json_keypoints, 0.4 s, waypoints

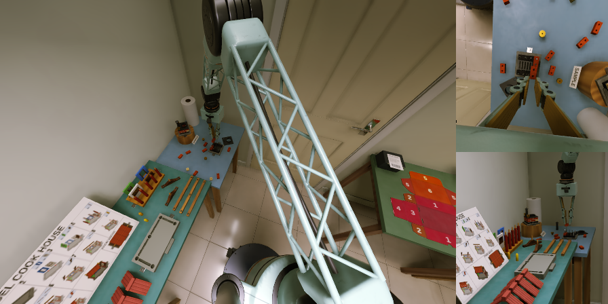R 697 577 98, -2 -1 -100, 0 100 -1, 16. Camera 48 236 943, 53 20 -82, 35 -94 0
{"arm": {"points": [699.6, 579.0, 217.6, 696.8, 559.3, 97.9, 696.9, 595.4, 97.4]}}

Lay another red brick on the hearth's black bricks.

{"arm": {"points": [702.9, 582.1, 212.3, 702.5, 568.0, 92.3, 702.5, 596.7, 92.3]}}
